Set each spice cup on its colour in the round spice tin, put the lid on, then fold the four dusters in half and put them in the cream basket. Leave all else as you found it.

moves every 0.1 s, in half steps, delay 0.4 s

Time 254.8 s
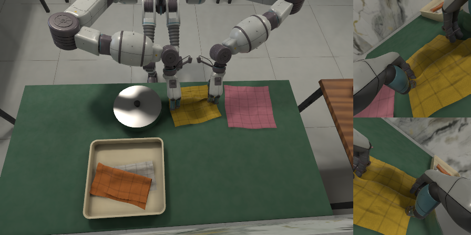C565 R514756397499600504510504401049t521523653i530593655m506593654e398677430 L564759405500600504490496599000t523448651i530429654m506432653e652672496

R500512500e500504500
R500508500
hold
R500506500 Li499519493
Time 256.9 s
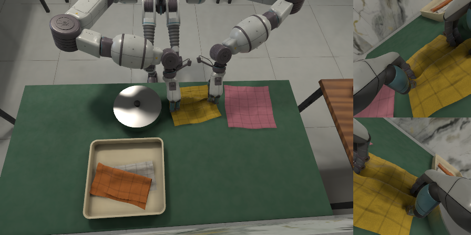C565 R514760396500600503510503401042t521528653i530592655m506589655e398680430 L564759405500600504490496599000t523448651i531430654m506433653e652672496

Rt500506499i500494499
Rt499497502i500501501m500498501
Rt499494503
Ri500502501m500499501
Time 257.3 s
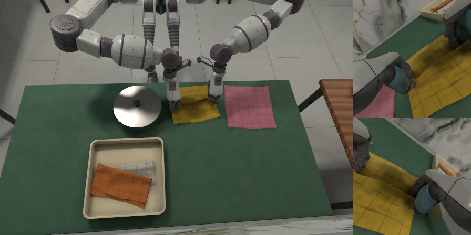C565 R514761397500600504510504401015t523546649i529580653m506583653e398680430 L564759405500600504490496599000t523448651i531430654m506433653e652672496

Rt499496502i500501501
Ri500500501
Rt500505499i500496500m500497500
Rt501509497i500494498m500495499
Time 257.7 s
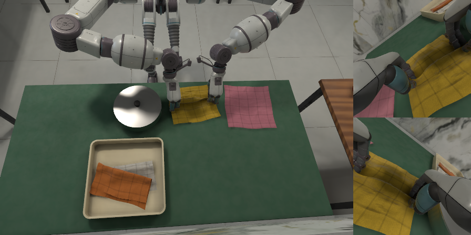C565 R514761397499600504510504401008t523548650i529575652m506578653e399680430 L564759405500600504490496599000t523448651i531430654m506433653e652672496

Rt502516494i500489496m500492498
Rt502515495i500490497m500493498
Rt502515494i500490497m501495498
Rt502516494i500489497m501495499
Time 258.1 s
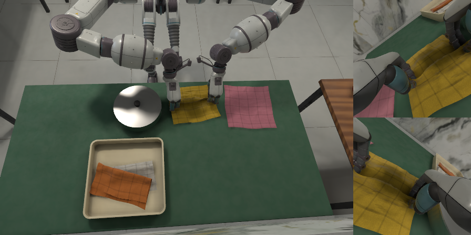C565 R514761397499600504510504401007t522548650i529574653m506577653e399680430 L564759405500600504490496599000t523448651i531430654m506433653e652672496

Rt502517493i500487495m501494498
Rm500494498
Rt501518493i499486495m500493498
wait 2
Rt501519492i500485494m500494497
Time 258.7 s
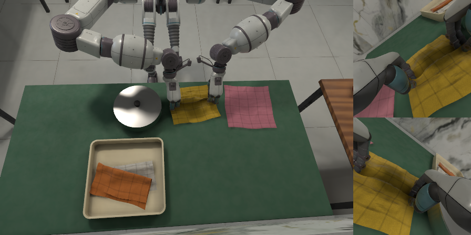C565 R514761397499600504510504401000t523552650i530572653m506572653e399680430 L564759405500600504490496599000t523448651i531430654m506433653e652672496

Rm500494498
hold
hold
Rt501519492i499484495
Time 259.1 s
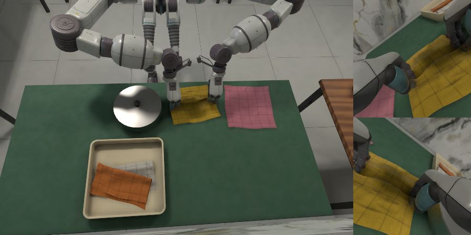C565 R514761397499600504510504401000t523553650i529572653m506570653e399680430 L564759405500600504490496599000t523448651i531430654m506433653e652672496

hold
Rt501520492m501495498
R500500500i499483494m501494498 L500500500
R500496500t501521491 L500496500e500508500
R500486503t501522491 L498488499e504500505
R500476503i500483493m500494497e499488502 L498478499e500494503
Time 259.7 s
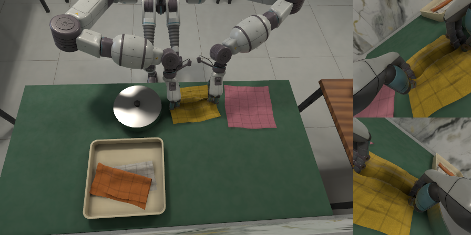C565 R514761397499600504510504401000t524552651i530571654m506568652e398680430 L564759405500600504490496599000t523448651i531430654m506433653e652672496

R500470503500502500500e500478503 L498468499500502500500
R500464503t501523490i500482493 L500464497
R501468506m500494497 L501468498500502500500
R502464501 L498464496
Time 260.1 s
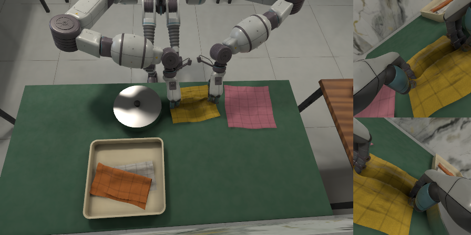C565 R514759397499600504510504401000t523552651i529571654m506567653e398679430 L564758405499600504490495599000t523448651i531430655m506433653e652672496

R502460501500502500500 L498460496
R500456503e499472504 L500456497500502500500
R499452502e496470505 L501450496
R500448500e494470508 L501448496
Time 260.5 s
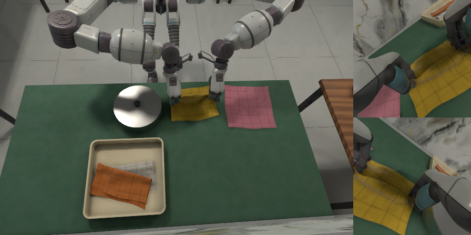C565 R514751398500600504509504400000t523553651i529571654m506566652e398675431 L564750404500600504491496600000t523448651i531430655m506433653e652670498

R500446500e498474506 L499448494
R498446499500502500500e497472508 L500448493500502500500e500480507
R498446499e498470509 L500444493e500482507
R500450500e500474507 L501450496e498488503
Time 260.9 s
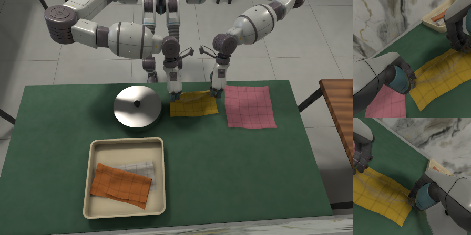C565 R514742398500600504508504400000t523553651i529571654m506565652e398670432 L564740404500600504492496600000t523448651i531430655m506433653e652666499

R500444493e500474507 L501446488
R500450487e500474507 L502452484
R501454476503500500500 L502456474503502500500
R503460467 L501460466
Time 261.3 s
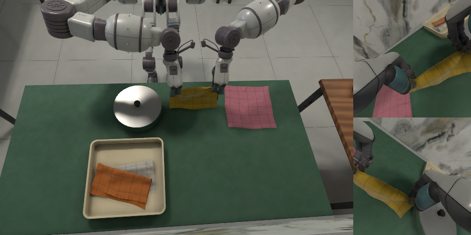C565 R514730398500600504507504400000t523553651i529571654m506565652e397664433 L564729402500600504493496600000t523448651i531430655m506433653e652662501

R504464458503500500500 L503464457503500500500
R504466455504500501500 L504466452504500501500
R504468455504500501500 L504468455
R502472461503500500500e514490498 L503470460503500500500
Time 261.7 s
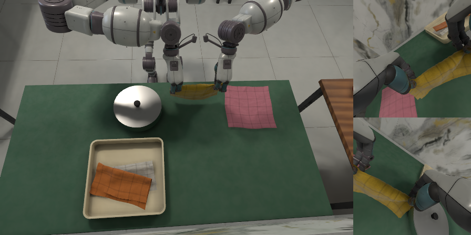C565 R514719394500600505507505400000t523553651i529571654m506565652e397659435 L564718398500600505494495600000t523448651i531430655m506433653e650658500

R502480471e507490500 L502478471
R501486483 L501486483
R500494490500500500500 L502494491
hold
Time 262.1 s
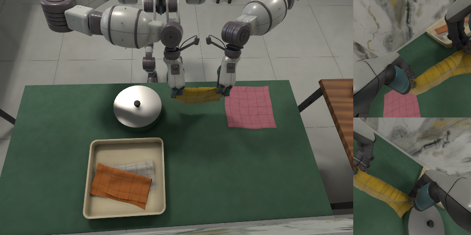C565 R515712384499600508507508401000t523553651i529571654m506565652e400657434 L565711389499600508494492600000t523448651i531430655m506433653e646654494

hold
hold
hold
hold
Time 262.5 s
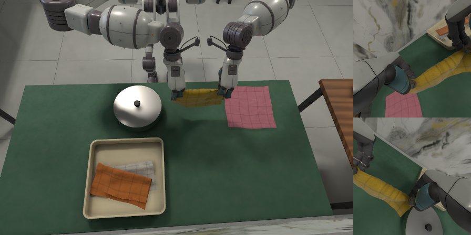C565 R515710381499600509507509401000t523553651i529571654m506565652e401656434 L565709385500600509494491599000t523448651i531430655m506433653e644651492

hold
hold
B502497500
B504493500
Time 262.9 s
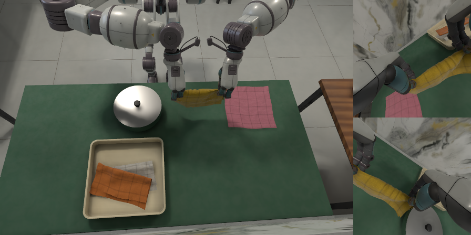C565 R515710381499600509507509401000t523553651i529571654m506565652e401656434 L565709385500600508494492599000t523448651i531430655m506433653e644651492

R498502499 B506489500
B509486499
B511482499
R498500499 B513479499
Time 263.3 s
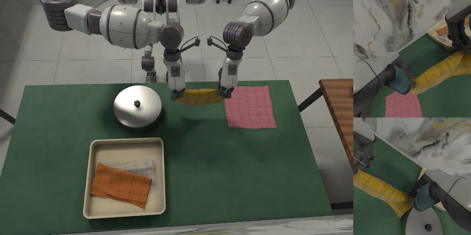C565 R515710381499600508507508401000t523553651i529571654m506565652e401656434 L564709385499600508494492599000t523448651i531430655m506433653e643652491

B515476500
B516473499
B518470499
B519467499
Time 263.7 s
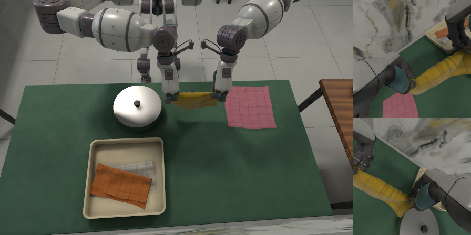C565 R508710376499600509506509401000t523553651i529571654m506565652e395656430 L557709380500600508494492599000t523448651i531430655m506433653e638652487

B521465499
B522464499
B522463499
B522462499
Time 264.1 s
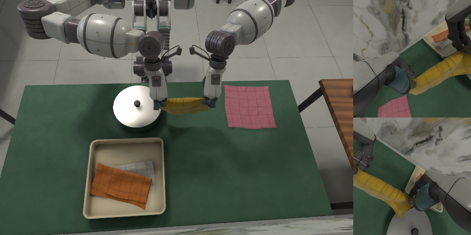C565 R496710368499600509506509401000t523553651i529571654m506565652e384656422 L545709372500600508494492600000t523448651i531430655m506433653e626652479

B523462499
B524462499
B523462499
L501502498502500501500 B523462499
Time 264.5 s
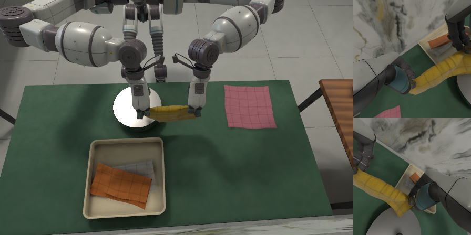C565 R480710357500600509506509401000t523553651i529571654m506565652e369656412 L530709361500600508495492600000t523448651i531430655m506433653e611652468

B522463499
B521464499
B520466499
B519469499
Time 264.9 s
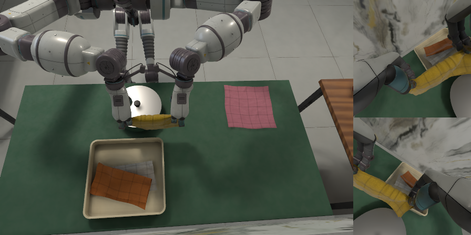C565 R463710346500600509505509401000t523553651i529571654m506565652e352656401 L513709350500600509495491600000t523448651i531430655m506433653e595651457

B517472499
B515474499
B514477499
B512480499
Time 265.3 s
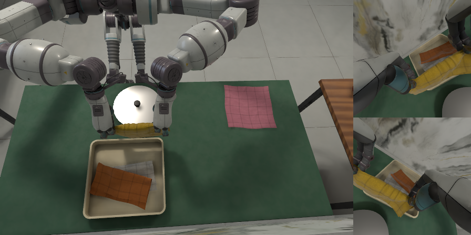C565 R448710336500600509505509401000t523553651i529571654m506565652e337656392 L498709340499600509495491599000t523448651i531430655m506433653e580652446

B510484499
B508487500
B505491500
B503495500
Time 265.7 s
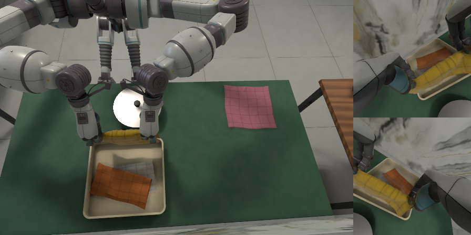C565 R437710329500600509505509400000t523553651i529571654m506565652e325656384 L487709332499600509496491599000t523448651i531430655m506433653e568652438

hold
hold
hold
hold
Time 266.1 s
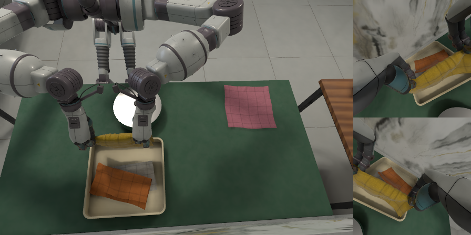C565 R432710325500600509505509401000t523553651i529571654m506565652e319656381 L481709329499600509496491599000t523448651i531430655m506433653e563652434

hold
hold
hold
hold
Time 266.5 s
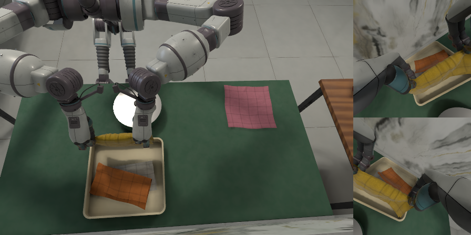C565 R432710325500600509505509400000t523553651i529571654m506565652e319656380 L482709329499600509496491600000t523448651i531430655m506433653e562652434

hold
R502504497 L502504497
R506510492 L508508493
R511518486500498500500 L515516487500498500500
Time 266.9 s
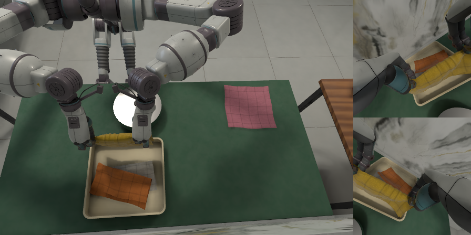C565 R432710325500600509505509400000t523553651i529571654m506565652e319656380 L482709329499600509496491600000t523448651i531430655m506433653e562652434

R515524481 L519522485500496500500
R513530483500498500500 L517530485
R508534489 L511534488500498500500
R502536494 L506536495
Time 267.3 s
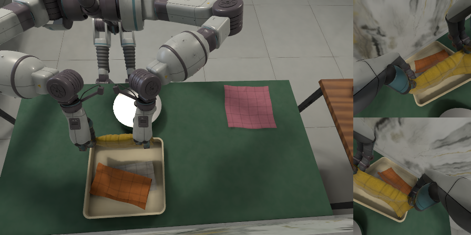C565 R432711324500600509505509400000t523553651i529571654m506565652e320656380 L483710328499600509496491599000t523448651i531430655m506433653e562652434

R500538497503500500500e501516496 L503536500501500498500
R497536500e500512497 L500536503503500500500
R499534502503500500500e501516496 L500536503
R499532504503500500500e501516496 L499532504503500500500
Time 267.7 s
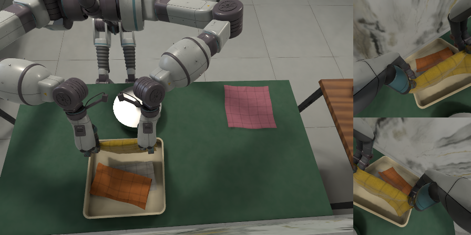C565 R435718321499600509506509401000t523553651i529571654m506565652e322660378 L486717325499600509494491599000t523448651i531430655m506433653e563654433

R501528506504500501500e502510497 L501528506504500501500
R499524502504500501500 L500524503504500501500
R501522498506500499500 L501522498504500501500
R499520494506500499500 L500520493506500499500
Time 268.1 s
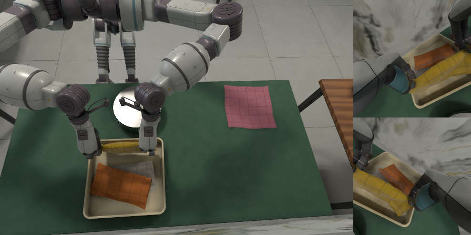C565 R435726321499599511506511401000t523553651i529571654m506565652e322664377 L486724325499599511493489599000t523448651i531430655m506433653e563656432

R500518490504500501500 L500518490506500499500
R500512490504500501500 L500512490504500501500
R500508493 L502508494e498508493
L501502498e500506497
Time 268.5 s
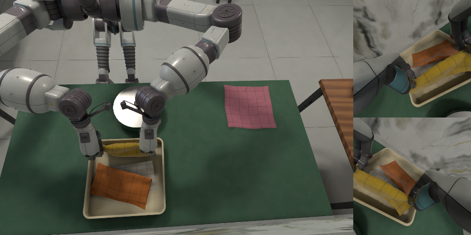C565 R435731322499599515506515401000t523553651i529571654m506565652e323666376 L486729326499599514494485599000t523448651i531430655m506433653e563658430

Le501506498
hold
hold
hold
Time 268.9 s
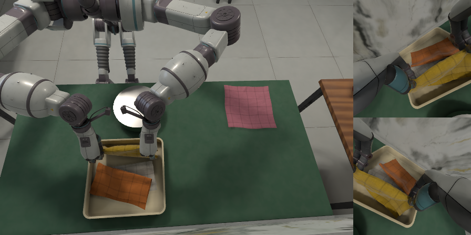C565 R435734320499598517506517402000t523553651i529571654m506565652e324669375 L486732324499598517494483598000t523448651i531430655m506433653e561658428

hold
hold
R501500496 L501502496
R502502491503500500500 L502504491503500500500
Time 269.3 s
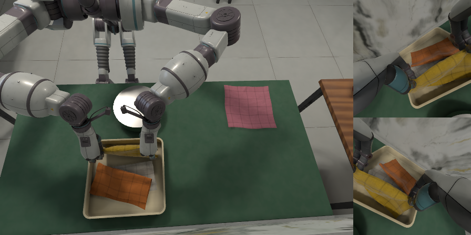C565 R435734320499599517506517402000t523553651i529571654m506565652e324668375 L486732324499599517494483598000t523448651i531430655m506433653e561659428

R502506484504500501500 L502506484506500499500
R501508478507500500500 L501508478507500500500
R503510477507500500500 L501510476507500500500
R503512477507500500500 L503510477507500500500
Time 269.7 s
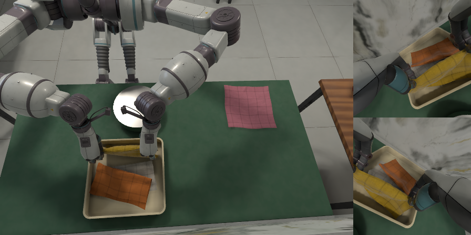C565 R435733320499598517506517402000t523553651i529571654m506565652e324669375 L486732324499598517494483598000t523448651i531430655m506433653e561659428

R503514480507500500500 L503514480507500500500
R503516480507500500500 L502516481507500500500
R502518481506500499500e514504495 L502518481506500499500
R501518486504500501500e510504497 L501518486504500501500
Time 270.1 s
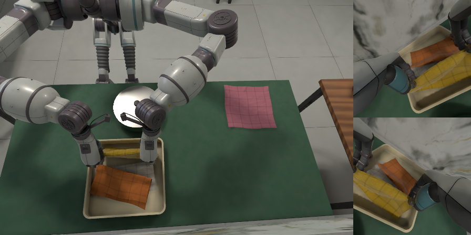C565 R435735315499597522506522403000t523553651i529571654m506565652e327670374 L486734319499597523494477597000t523448651i531430655m506433653e558659423

R500512490 L502514491503500500500
R500506493503500500500 L500506493503500500500
hold
hold
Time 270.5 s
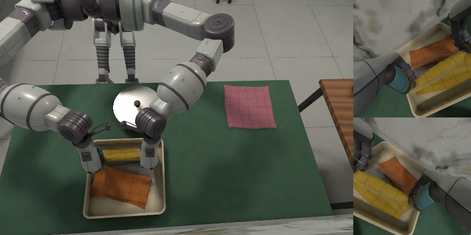C565 R436738312499596527506527404000t523553651i529571654m506565652e330673373 L487737316498596527494473596000t523448651i531430655m506433653e555660419

R500500500 L500500500
hold
hold
hold
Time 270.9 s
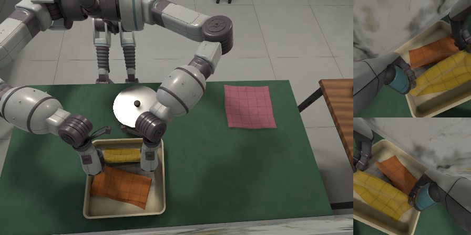C565 R436741310498596529506529405000t523553651i529571654m506565652e331674372 L487739314498596530494470595000t523448651i531430655m506433653e553661417

R501502498 L500502497
R501504496 L502506494
R500508493503500500500 L501510488503500500500
R502512491504500501500 L499512484504500501500
R501514488504498501500 L500514480504500501500
R501514488504498501500 L503516480504500501500
R501514488504500501500 L503516480504500501500
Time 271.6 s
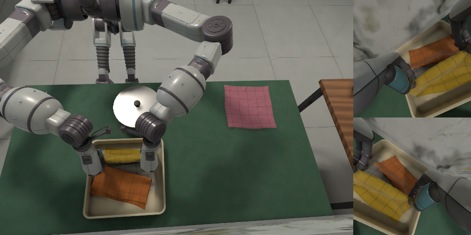C565 R436741310498596529506529405000t523553651i529571654m506565652e332674372 L487740314498596529494471595000t523448651i531430655m506433653e553661416

R503514490504500501500 L500514480504500501500
R501514488506500499500 L500516480503500500500
R500512490 L501516483503500500500
R500512490503500500500 L499516484503500500500
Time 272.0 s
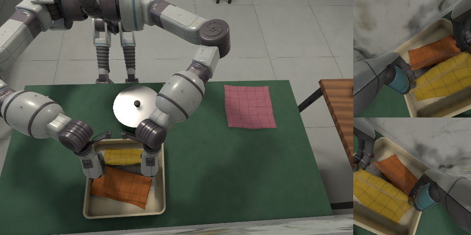C565 R436744308498595533507533406000t523553651i529571654m506565652e334676371 L487743310498594533494467594000t523448651i531430655m506433653e550662412

R500512493504500501500 L501514486503500500500
R500512493 L502516487504500501500
R503514492503500500500 L501516486504500501500
R503514492504500501500 L501516486503500500500
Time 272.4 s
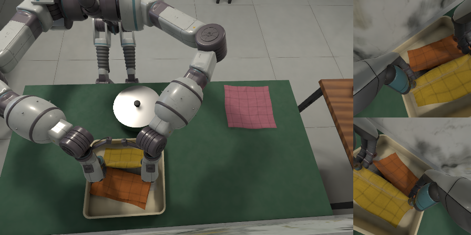C565 R436747306498593536506536407000t523553651i529571654m506565652e336679370 L487746306498593536494464593000t523448651i531430655m506433653e547664408

R500512493504500501500 L500516487503500500500
R500510493503500500500e510502497 L500516487504500501500
R500510493503500500500e508500499 L498514489
R501508496 L500510490503500500500
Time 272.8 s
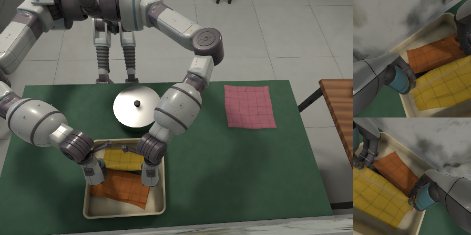C565 R436749304497592538506539408000t523552651i529571654m506565652e338681370 L487749303497592539494461592000t523448651i531430655m506433653e544666405

R501504496 L502506494
hold
L500500500
hold
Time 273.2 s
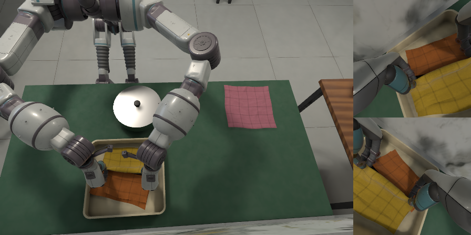C565 R437752303497591541506541409000t523552651i529571654m506565652e341682369 L487753300497591541494459591000t523448651i531430655m506433653e541668402

hold
hold
Lt502478491
Rt500516494i500486495m501498500 Lt501485494i499514494m500503498
Rt499502499i501494498m500503501 Lt499498500i499505498m500499501
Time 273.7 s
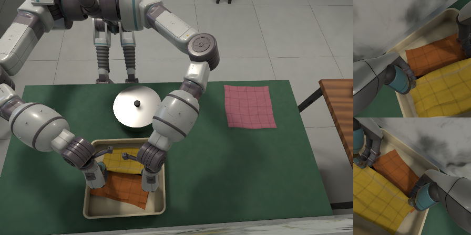C565 R437752302497591541506542409000t523552651i529571654m506565652e341682369 L487753300497591542494458591000t523448651i531430655m506433653e540669401

R500498500t498490501i501503500m500509502 L501500498t498510502i499496500m500493502
Rt498492502i501500500m500506502 Lt498509502i499498500m500496501
Rt498488502i500505501m500508502 L498498499t499512502i499494500m500493501
Rt499495501i500503501m500503501 L498498499498500499500t500504501i500498500m500498500
R498500499t500494500i500505500m500505500 Lt500504500i500496500m500496500
Rt501500500i500501500m500501500 Lt500501500i500499500m500499500
Rt500497500i500503500m500503500 Lt500504500i500495500m500496500
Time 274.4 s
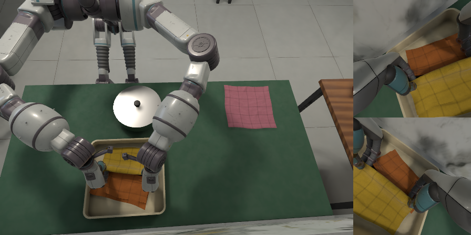C565 R437752302497591541506542409007t522545653i530572654m506572654e341682369 L488753299497591542494458591008t521456653i530428654m506428654e540669401

R501498498t500499500i500501500m500501500 Lt500501500i500498500m500499500
R500498500500502500500t500495500i500505500m500505500 Lt500504500i500495500m500496500
R500498500t500499500i500501500m500501500 L501498498t500501500i500499500m500499500
R500494500497500500500t500496500i500504500m500504500 L500492500497500500500t500504500i500496500m500495500
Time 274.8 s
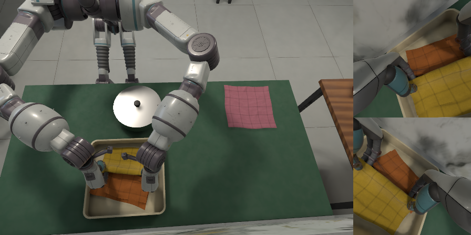C565 R436752302497591541506542409016t521540653i530576655m506576654e341682369 L487753299498591541494459591016t521460653i530425654m506424654e540668401

R500488500496500499500t500499500i500501500m500501500 L499486502494500501500t500501500i500499500m500499500
R500480500493500500500t500496500i500504500m500504500 L500478503493500500500t500505500i500496500m500496500
R500474500491500498500t500499500i500501500m500501500 L500472503491500498500t500501500i500499500m500499500e515494514
R500472500491500498500t500496500i500504500m500504500 L499468504491500498500t500505500i500496500m500496500e515488517
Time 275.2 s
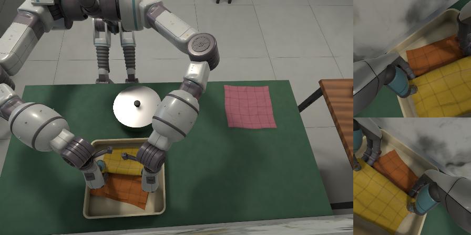C565 R437752302497591541505541409022t521537653i530579655m506579654e341682369 L488753299498591541494459591022t521463653i530421654m505421654e540668401

R498472499492500501500t500499500i500501500m500501500 L499468504490500500500t500501500i500499500m500499500e513484515
R500472500490500500500t500496500i500504500m500504500 L500468503490500500500t500504500i500496500m500496500e514482518
R499474502491500498500t500499500i500501500m500501500 L500470503492500501500t500501500i500499500m500499500e512488514
R500478500493500500500t500496500i500504500m500504500 L499476502493500500500t501504500i500496500m500496500e510492513
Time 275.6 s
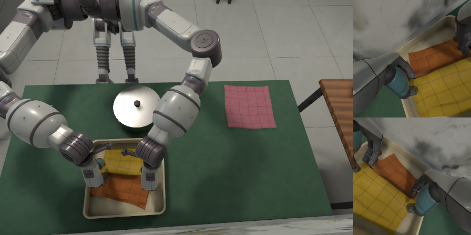C565 R437747302498593536506536407028t521534653i530582655m506582654e339680370 L488748299498593536494464593029t521466653i530418654m505418654e542666404

R501484498t500493500i500506500m500506500 L499482502t501507500i500493500m500493500
R500494500497500500500t501491500i500509500m500509500 Lt500509500i500491500m500492500
L500498500500500500500i500494500
L500500500
